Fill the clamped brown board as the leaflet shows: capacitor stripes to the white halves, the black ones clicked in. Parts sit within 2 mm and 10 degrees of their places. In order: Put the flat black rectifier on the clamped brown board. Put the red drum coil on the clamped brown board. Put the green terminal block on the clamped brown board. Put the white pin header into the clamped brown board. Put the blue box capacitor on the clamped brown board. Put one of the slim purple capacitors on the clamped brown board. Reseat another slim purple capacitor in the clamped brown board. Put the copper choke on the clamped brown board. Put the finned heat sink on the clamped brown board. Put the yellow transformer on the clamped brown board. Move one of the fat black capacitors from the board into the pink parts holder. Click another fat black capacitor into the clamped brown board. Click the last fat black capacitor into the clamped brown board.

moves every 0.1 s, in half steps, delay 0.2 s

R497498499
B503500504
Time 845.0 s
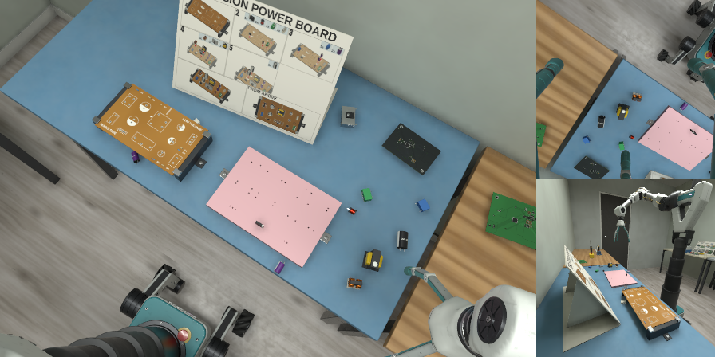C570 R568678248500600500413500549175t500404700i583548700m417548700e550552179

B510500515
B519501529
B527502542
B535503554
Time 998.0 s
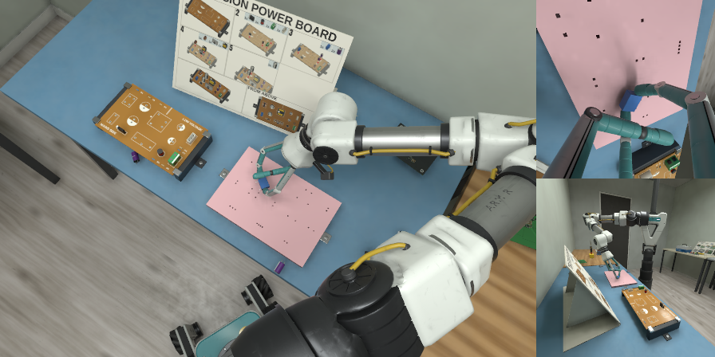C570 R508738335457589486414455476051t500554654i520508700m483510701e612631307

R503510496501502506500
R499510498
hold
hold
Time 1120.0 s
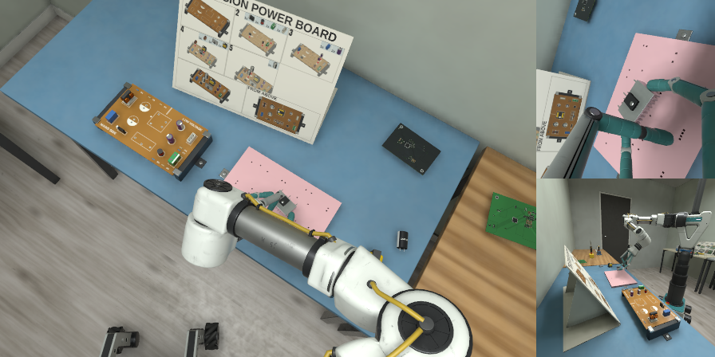C570 R514721320541577550454564439074t500554654i534519699m469519700e550625240

R415488545460398515500
R415488550460398510500
R412490553460398504500
R409490555459398497500
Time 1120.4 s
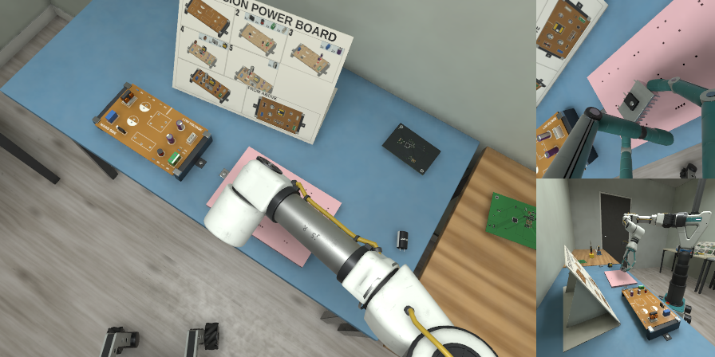C570 R497720327504591542496542409074t500554654i534519699m469519700e552622237

R405492552460398490500e424490625
R402494549464398484500e405488634
R400496546467398478500
R397494545471398472500
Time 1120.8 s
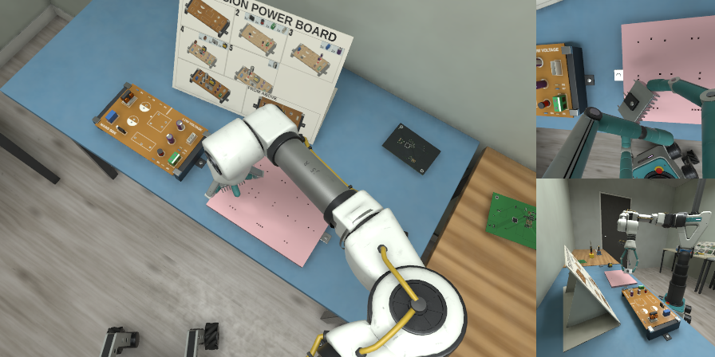C570 R481720334491598516553518417074t500554654i534519699m469519700e540619257

R396496541475398466500
R395496539482398462500
R394496538487400460500
R397496534493400457500
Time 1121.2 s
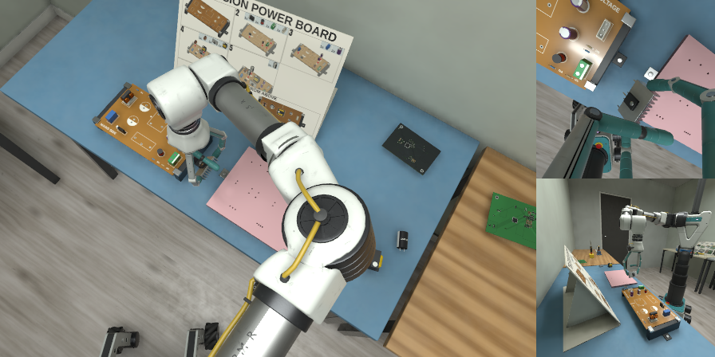C570 R464720341506600497593493463074t500554654i534519699m469519700e515618279

R397498531501400455500
R399500530508400456500e363482543
R400500528513400458500e381476528
R402504527519400460500e393472518
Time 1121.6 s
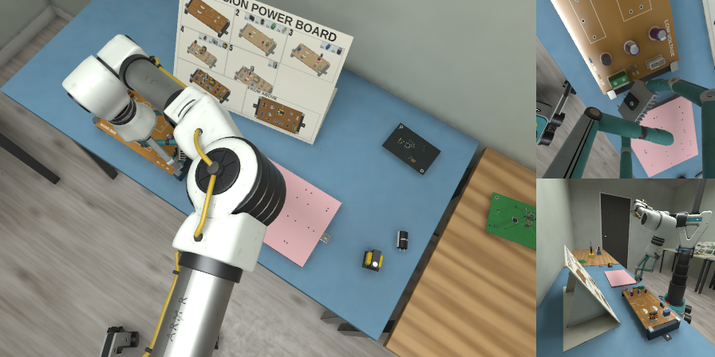C570 R448720348531595507592468522074t500554654i534519699m469519700e489616291

R406512525525400464500
R414522524527406469500
R440544513520434482500
R469558506511466490500
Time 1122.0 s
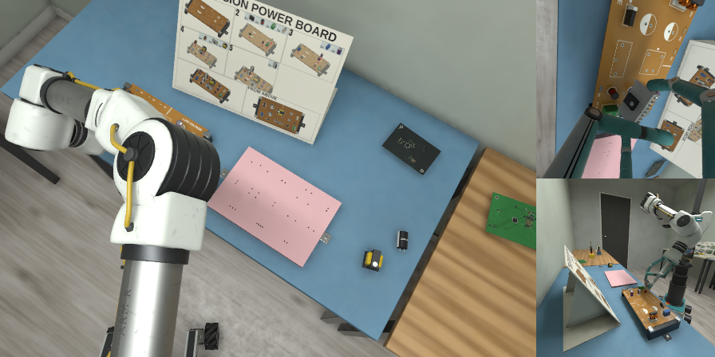C570 R432721355538583541556445562074t500554654i534519699m469519700e471611293

R491548500
hold
hold
hold
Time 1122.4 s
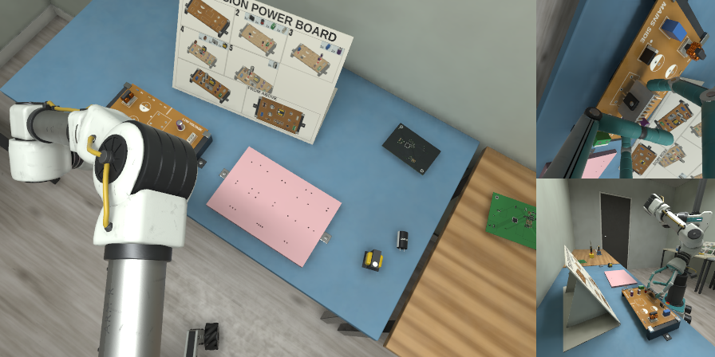C570 R428729357534580550543440567074t500554654i534519699m469519700e467615294

R499498498
hold
R499500498
R499502498501498502500
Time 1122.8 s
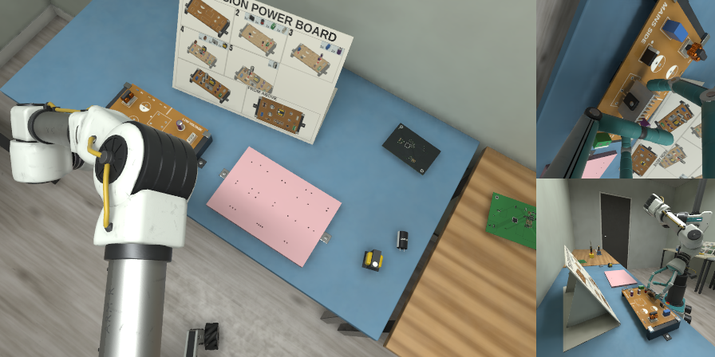C570 R428729357534580550544440567074t500554654i534519699m469519700e467615294

R499506498
R499508498e512520501
R499508498
hold
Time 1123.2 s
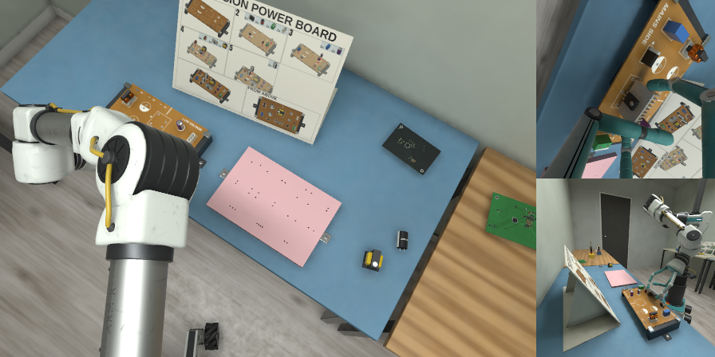C570 R428731357533580550544440567074t500554654i534519699m469519700e468616294

hold
hold
R497492499
R497486499
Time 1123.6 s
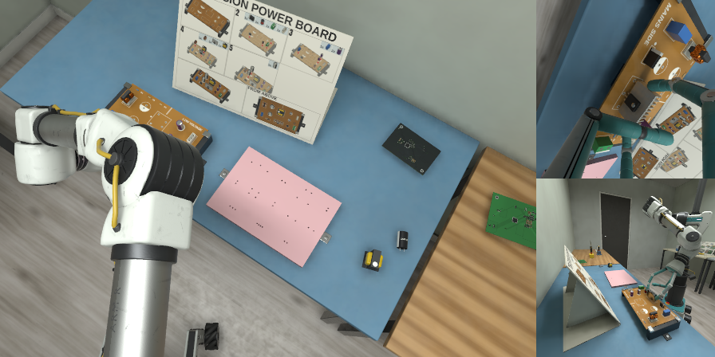C570 R428731357533580550544440567074t500554654i534520699m469520700e469618294

R499486498
hold
R498494496
hold
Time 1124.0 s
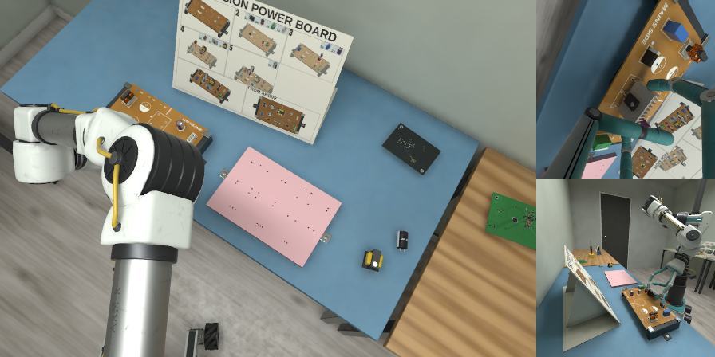C570 R428730357533580550544440567074t500554654i534519699m469519700e469617294

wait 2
R497502499504500494500
R496506497508502489500
R496510497
R496510497506500495500
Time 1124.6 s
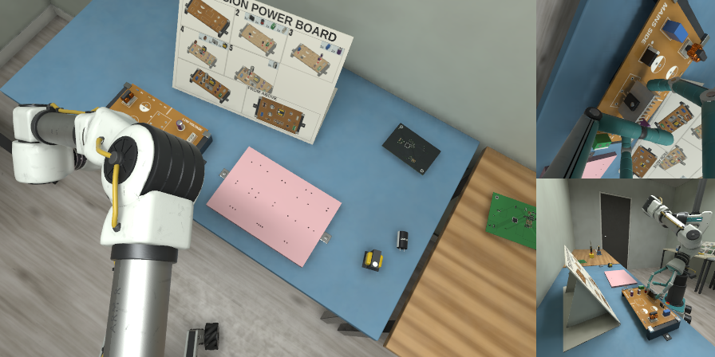C570 R428730357534579551543438566074t500554654i535519699m469519700e467617294

R499506498
hold
hold
hold
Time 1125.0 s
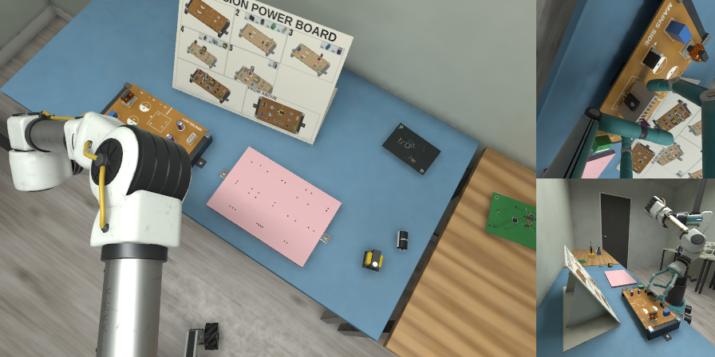C570 R428732357537576553541435564074t500554654i534519699m469519700e465619294

R499502498
R499504498
R499504498
hold
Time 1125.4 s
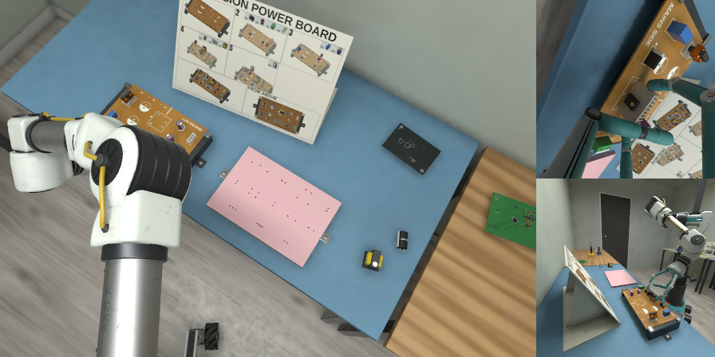C570 R428732357537576553541435564074t500554654i534519699m469519700e465619294

hold
Ri505503500m495503500
hold
R497498499i506503500m494504500
Ri503502500m495502500
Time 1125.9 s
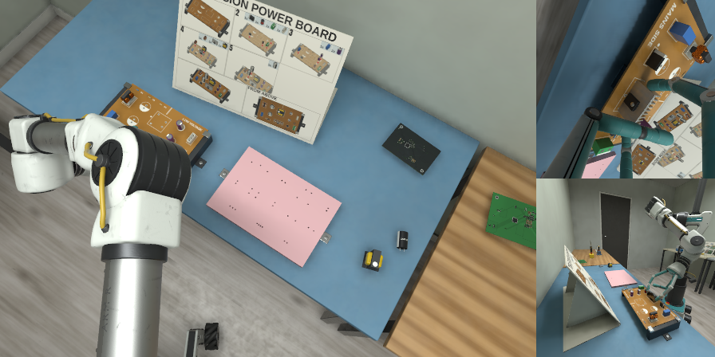C570 R428733357537576554541435564076t500554654i536520699m467520700e465619294

Ri500501500m497501500
Rm499500500
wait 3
R499470498
R499442498
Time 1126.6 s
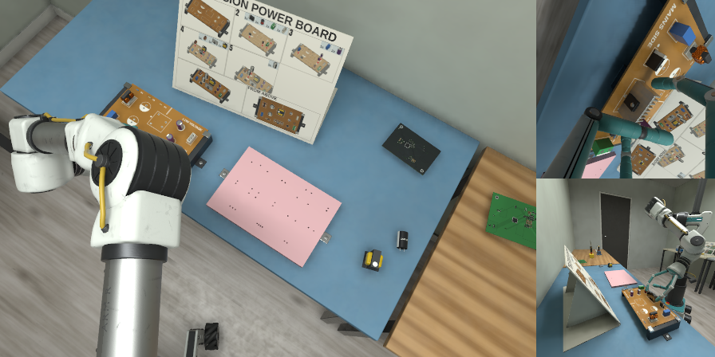C570 R428733357537576554541435564083t500554654i540523699m462523700e465619294

R499418498i499500500
R504418494498506501500
R535442481496536502500
R572470465494570505500
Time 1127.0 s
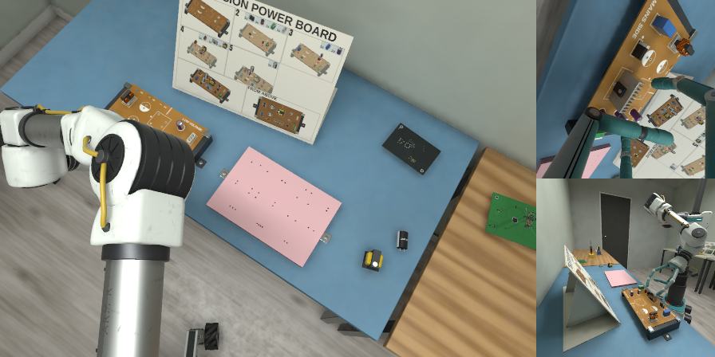C570 R428722357537576553541435564083t500554654i539523699m462523700e468612294

R599490457493594508500
R611496454494604510500
R614498450494606510500
R616498451496606511500
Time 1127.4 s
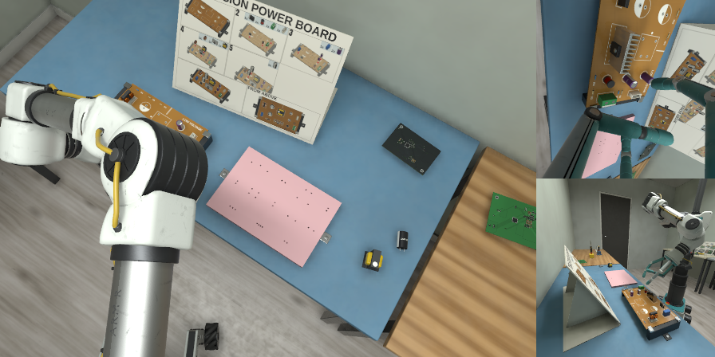C570 R444718349553580528570440539083t500554654i539523699m462523700e473614293

R618498450498606510500
R623498450501606511500
R622498448503604510500
R623498448504604509500e609518463
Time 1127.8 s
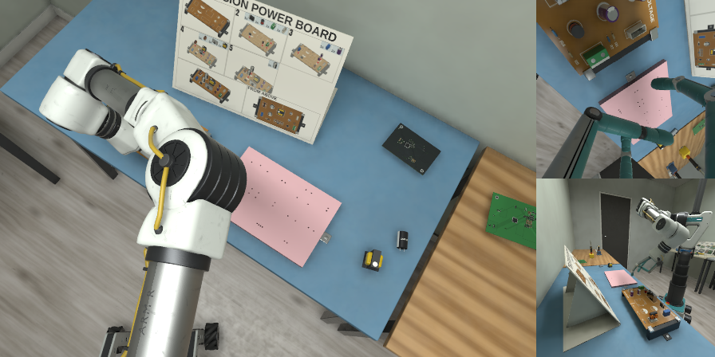C570 R465719339554584491583446488083t500554654i539523699m462523700e487619291

R625498447504604509500e614516455
R627496446506604508500
R628498443508604507500
R627498441509606505500
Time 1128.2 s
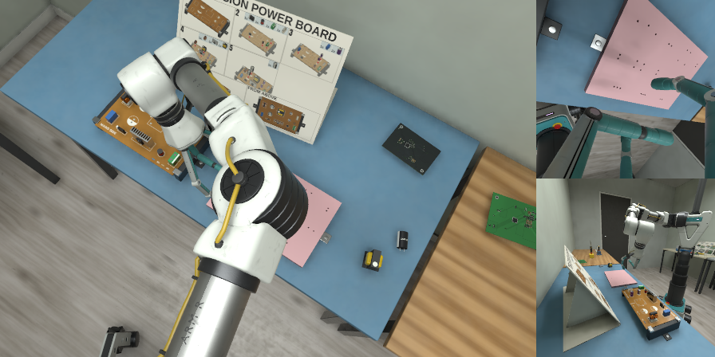C570 R486719328533587465562452439083t500554654i539523699m462523700e507621284

R628498439511606504500
R627498437512604501500
R626498435511604499500
R624498434511604499500
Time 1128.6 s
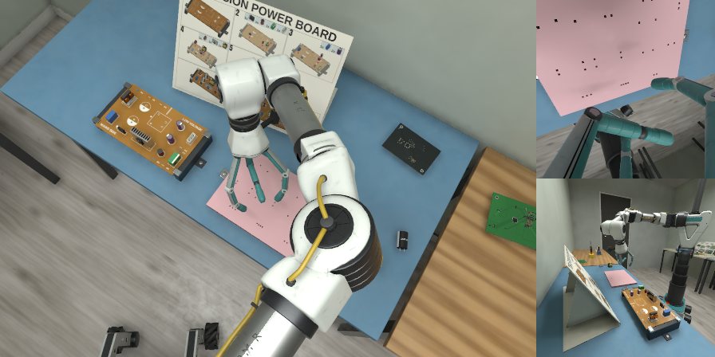C570 R507720318505591458513458410083t500554654i539523699m462523700e531623267

R624496434512604497500
R623496432511604495500e582504365
R621496433510606493500
R620498431507606492500
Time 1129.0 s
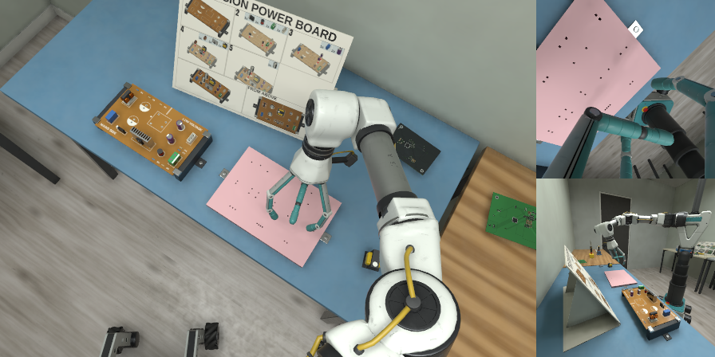C570 R528720307482593469456464418083t500554654i539523699m462523700e548624244

R618498432506604490500
R617498430504604489500
R616500431504604489500
R614506432501604488500
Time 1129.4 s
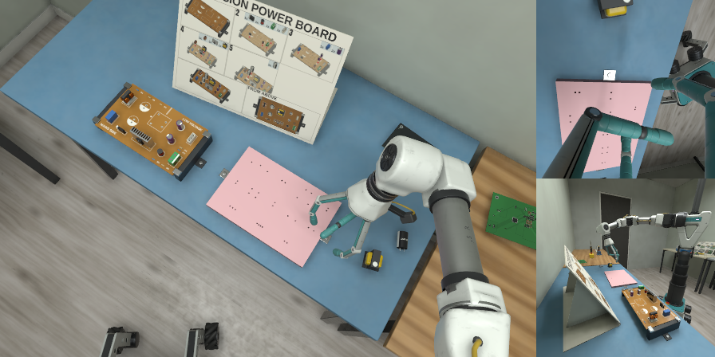C570 R547720298474595486417470453083t500554654i539523699m462523700e556626225

R605524437499596489500
R589538446499584489500
R558534463498554492500
hold
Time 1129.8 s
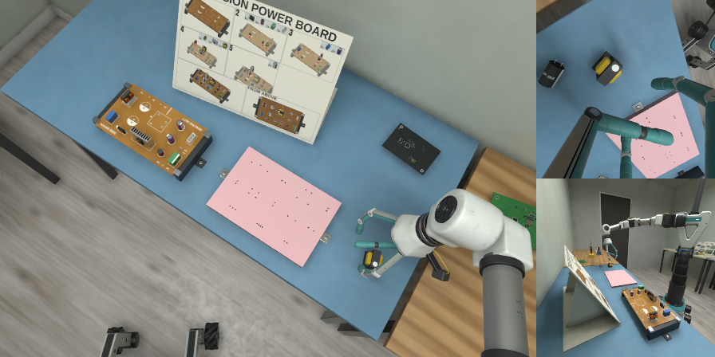C570 R569724287477597504404477516083t500554654i539523699m462523700e560629201

R506502495499508498500
hold
hold
R496496497
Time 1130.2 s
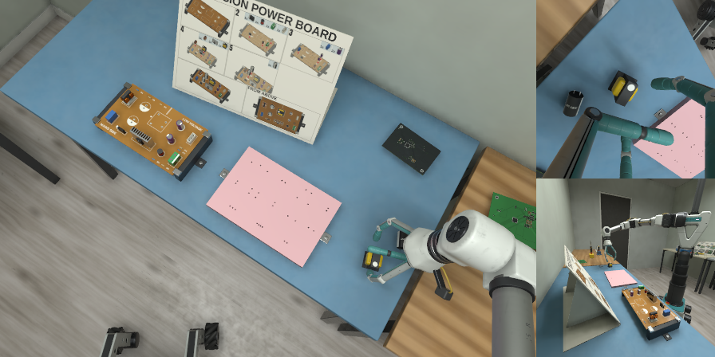C570 R573727285479598506406479527083t500554654i539523699m462523700e560629199

hold
R495496498
R494496496
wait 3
R497496499i492495500m507495499
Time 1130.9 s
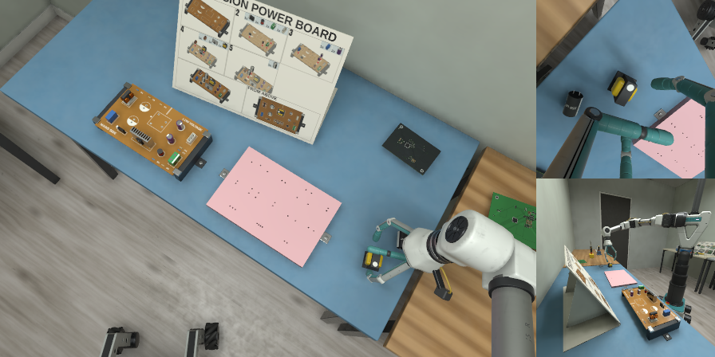C570 R572727285479598506406479527083t500554654i539523699m462523700e560629199

hold
Rm506496500
R496496497
hold
hold
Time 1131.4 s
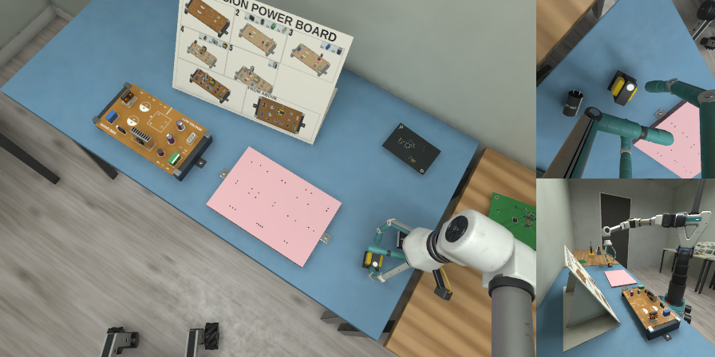C570 R572726285479598506406479527071t500554654i531518699m469518700e560629199

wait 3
R502526499503502501500
R508552498
R509560496503502501500
R507546497
R503524496
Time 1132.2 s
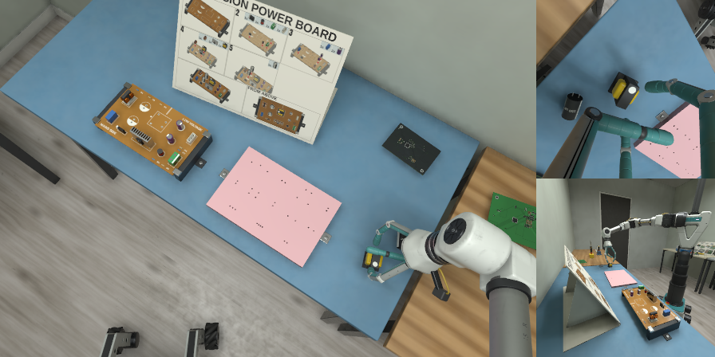C570 R573732285479597506406478528071t500554654i531518699m469518700e560629201

hold
hold
hold
hold
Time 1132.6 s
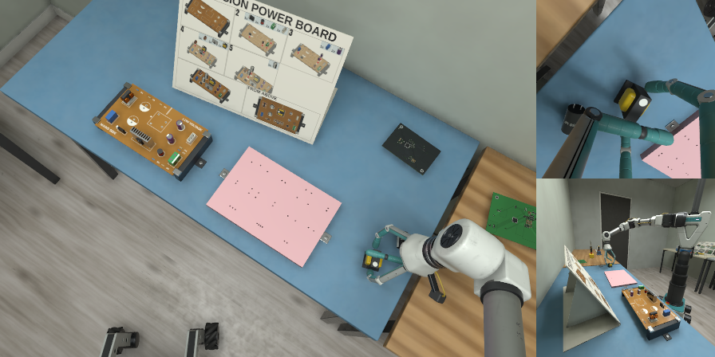C570 R574737285479597507407477528071t500554654i531518699m469518700e560629203

Ri496498500m504497500
hold
Ri496498500m504497500
Ri496498500m504498500
Ri496498500m504498500
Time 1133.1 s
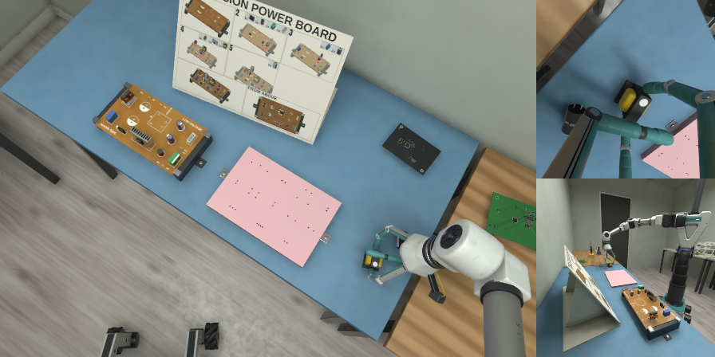C570 R574737285479597507407477528065t500554654i528516700m473515700e560629202

Ri496498500
Ri496497500m505498499
Ri495497499m506498499
Ri494497499m507498499
Ri493498499
Rm507499499
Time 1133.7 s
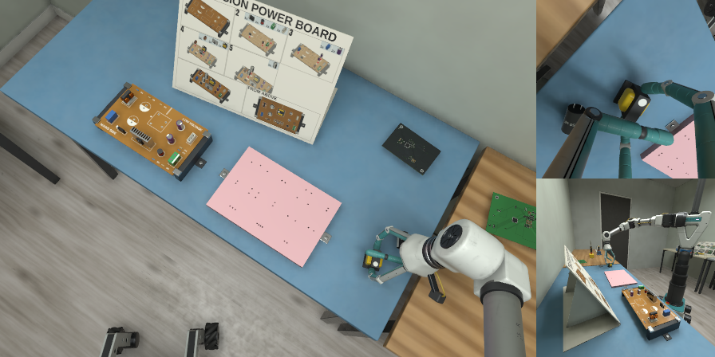C570 R574737285479597507407477528062t500554654i526514700m475514700e560629202

Ri492499498m507500498
hold
R496496497
R496486497
R496474497
R497464499
R496462497
R496472497
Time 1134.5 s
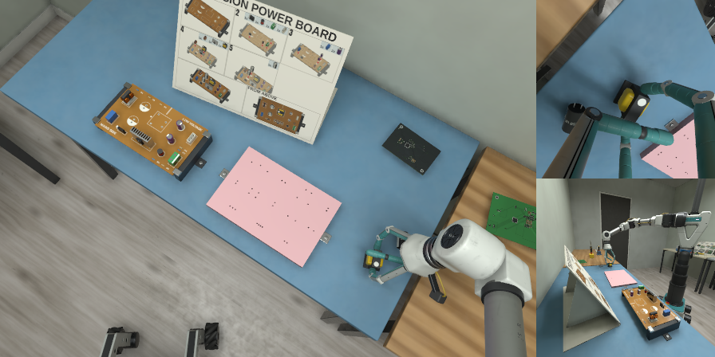C570 R574735285479597507407477528062t500554654i526514700m475514700e560629201

hold
hold
R497494499
hold
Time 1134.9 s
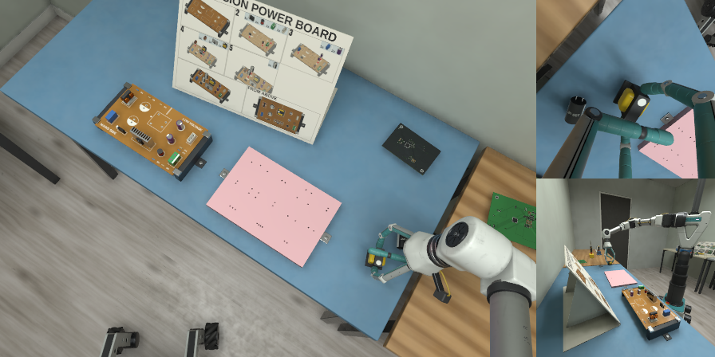C570 R574731285479597507407478528062t500554654i526514700m475514700e560629200

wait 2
R478452510500482500500
R457412525500462500500
R427402546500436500500
R405426561498416501500
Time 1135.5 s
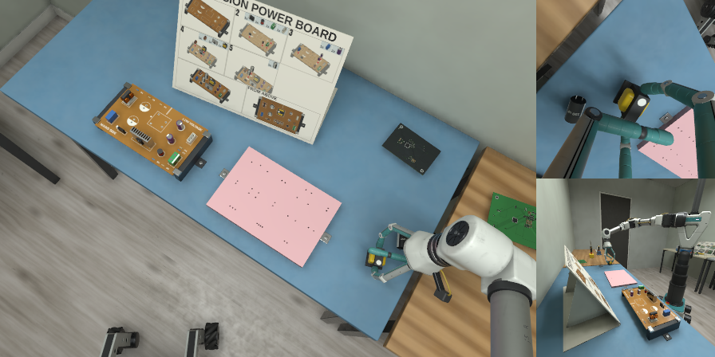C570 R572728286478597506405477523062t500554654i526514700m475514700e560628201

R388458571498402501500
R380480578498394501500
R377492577500392500500e475486627
R375494577500390500500e464482633
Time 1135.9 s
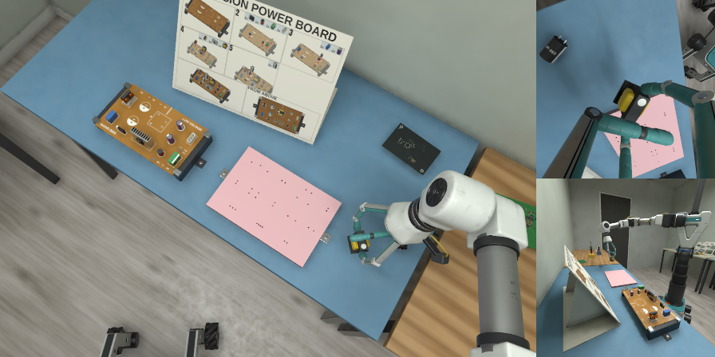C570 R556716297478597495406477474062t500554654i526514700m475514700e558627216

R377494577500390500500
R374494576502392499500
R373496574502392499500
R373496574502392499500
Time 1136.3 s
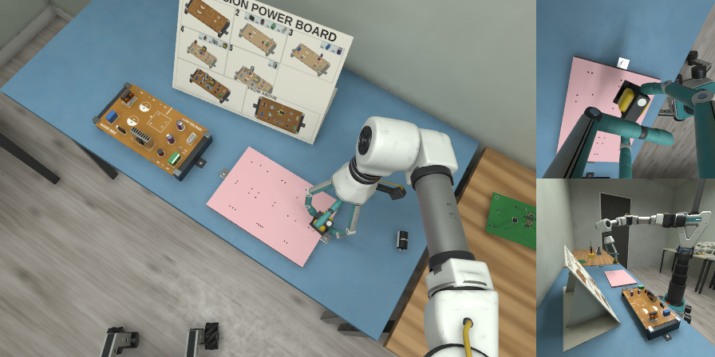C570 R535716310486597482443477421062t500554654i526514700m475514700e551624238

R373496574500390500500
R373496574500390500500e418490610
R374496571503390501500
R374494569503392501500
